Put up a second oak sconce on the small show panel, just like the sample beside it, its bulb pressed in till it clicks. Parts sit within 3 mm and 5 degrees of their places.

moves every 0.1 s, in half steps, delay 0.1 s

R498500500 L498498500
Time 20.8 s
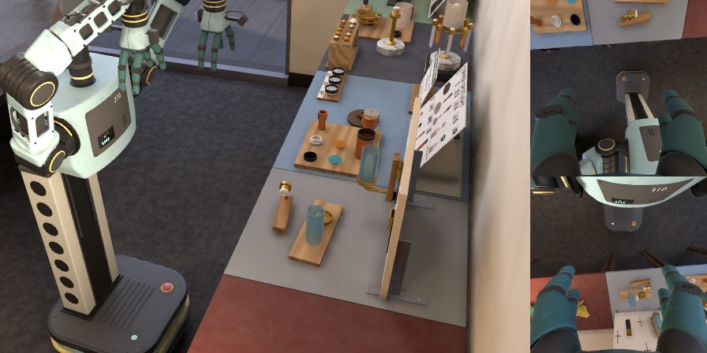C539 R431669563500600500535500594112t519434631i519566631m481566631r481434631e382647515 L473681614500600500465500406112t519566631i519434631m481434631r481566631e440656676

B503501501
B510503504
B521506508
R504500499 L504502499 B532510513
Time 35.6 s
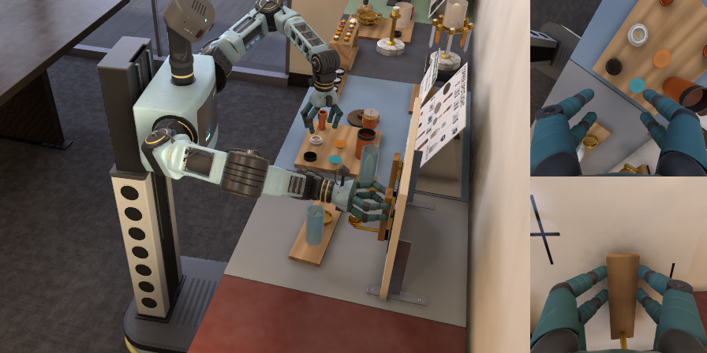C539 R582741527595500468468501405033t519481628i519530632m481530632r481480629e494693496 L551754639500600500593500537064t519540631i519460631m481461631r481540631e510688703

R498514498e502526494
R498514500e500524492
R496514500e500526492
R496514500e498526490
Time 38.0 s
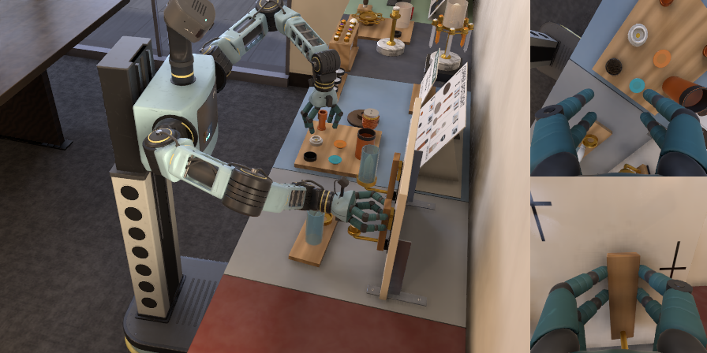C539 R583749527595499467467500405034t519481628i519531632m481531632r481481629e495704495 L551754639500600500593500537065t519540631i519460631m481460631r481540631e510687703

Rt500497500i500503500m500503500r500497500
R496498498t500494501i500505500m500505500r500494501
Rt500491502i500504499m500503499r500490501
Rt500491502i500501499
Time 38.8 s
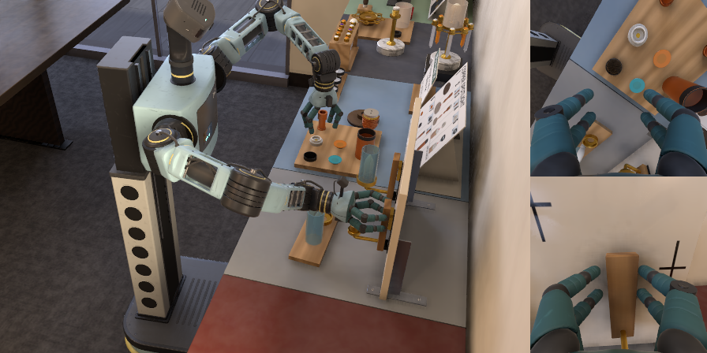C539 R582749527595499468468501405049t518469631i519533631m481534631r481469631e494704494 L551754639500600500593500537065t519541631i519459631m481459631r481540631e510687703

R470488501t500491500i500507500
R452480508t500493500
R431468517
R413458524506500502500
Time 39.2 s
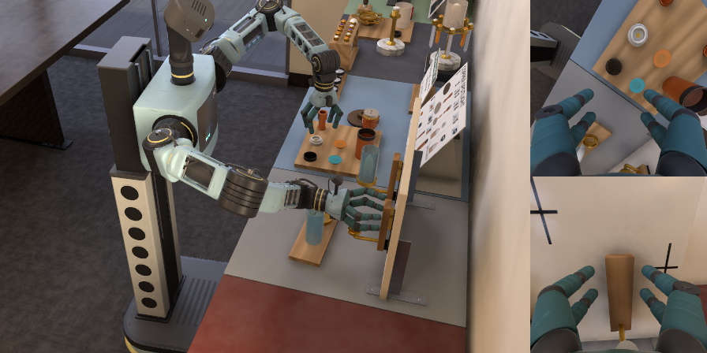C539 R577747528595499468468501405062t518461631i519539631m481539631r481461631e493703493 L551754639500600500593500537065t519541631i519459631m481459631r481540631e510687703

R411456534522502507500
R418464542543506512500 L498498498
R438482549567510521500 L500498492494500496500
R456498554587516528500 L503496482484500493500
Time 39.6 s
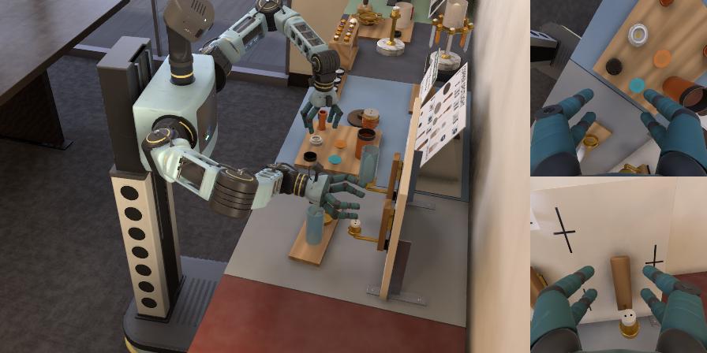C539 R565742532595506468468510406063t518460631i519540631m481540631r481461631e488701489 L551754639500600500593500537065t519541631i519459631m481459631r481540631e510687703

R470510557602524534500 L508494464465502487500
R475514559606532535500e512512509 L512490445449504480500
R477516559606542537500 L517488429435504475500
R477518559602548538500 L519486419425504471500
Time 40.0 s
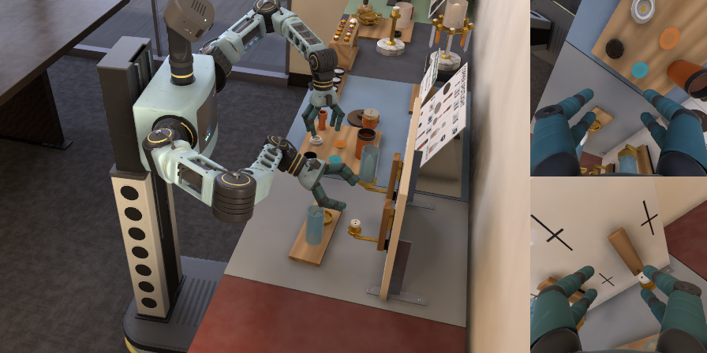C539 R559744542586542469450552431063t518460631i519540631m481540631r481461631e488703488 L553753632507598481593500536065t519541631i519459631m481459631r481540631e508690706

R479518559596558540500 L522486415421506469500
R479520559590564542500 L522486413419506470500
R479520559584572544500 L521486419425504471500
R479520559576576547500 L517488431435502475500
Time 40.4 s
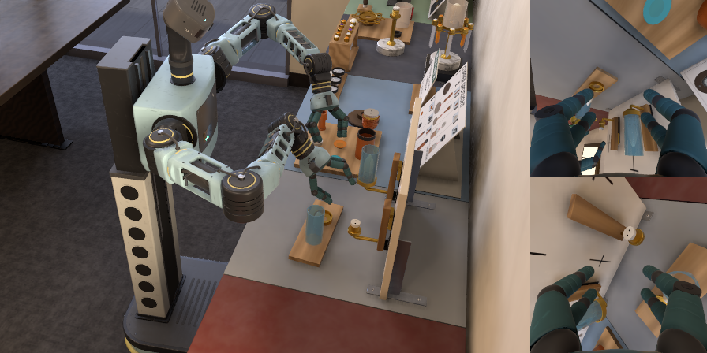C539 R556747551567570475426563477063t518460631i519540631m481540631r481460631e493706492 L556751619518583447594501533066t519541631i519459631m481459631r481540631e503698712

R478520557568582551500 L512490451453502480500
R480522557560586553500 L507494470469500487500
R480524555552590554500e536528556
R482528553542586552500e530526551
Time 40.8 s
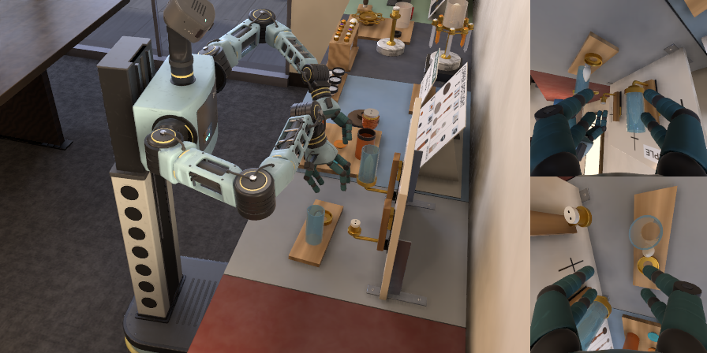C539 R552751560536592486415539536063t518460631i519540631m481540631r481460631e500711500 L559749609525561425595500532066t519541631i519459631m481459631r481540631e502703713

R484542543532574545500 Le502494498
R487560533522556535500
R491578518513534521500
R494594508
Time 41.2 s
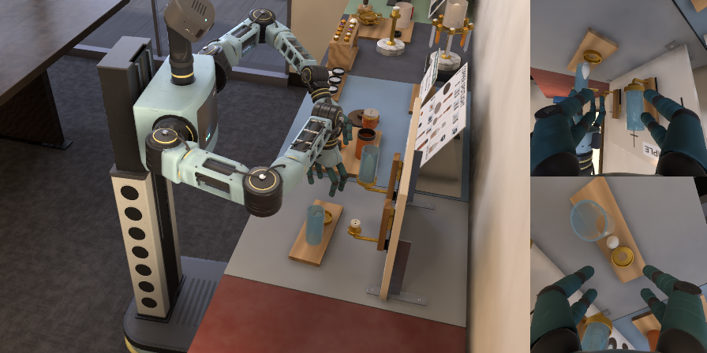C539 R549759569504600498437504577063t518460631i519540631m481540631r481460631e504715507 L559749609526558423595500532066t519541631i519459631m481459631r481540631e502703713

R496598502502506504500
R498592498
R498568498
R496544498
